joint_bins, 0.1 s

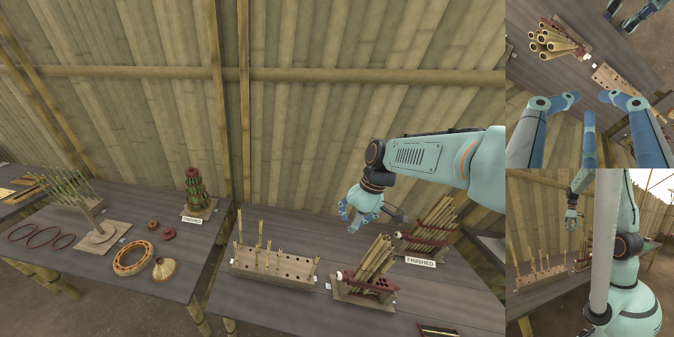R joints 3 13 97 1 64 -103, 468 -22 403, 0 2 -100, -15 99 2, 31, tips 0 -24 146, 20 12 146, -20 12 147. Torso joints 302. Base. Head 11 34. Camera 57 227 854, 82 16 -56, 19 -98 0

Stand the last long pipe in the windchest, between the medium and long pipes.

117 130 127 125 127 142 56 128 128 128 128 128 128 128 128 128 128 128 128 128 128 128
